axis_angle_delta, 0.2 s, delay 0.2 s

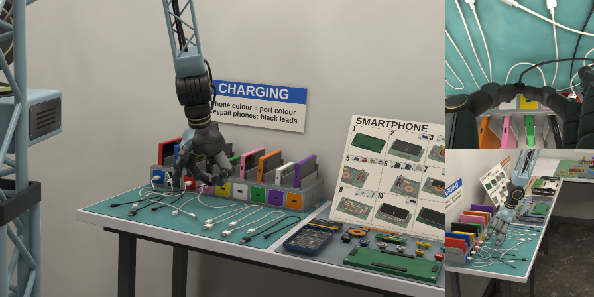R 673 -343 73, 30 -16 -94, 46 89 0, 8, tips 0 -17 159, 30 99 175, 0 15 161, -30 95 176. Camera -938 -542 495, 97 10 -20, 12 -99 5

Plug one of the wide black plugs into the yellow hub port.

position: 2.1 -0.5 -0.4; rotation: 0.06 -0.11 0.99 15.0; gripper: 0.0; thumb: 0.0 2.1 -1.5; index: 0.0 -0.5 0.2; middle: 0.0 -3.2 -2.4; ring: 0.0 -0.1 0.0
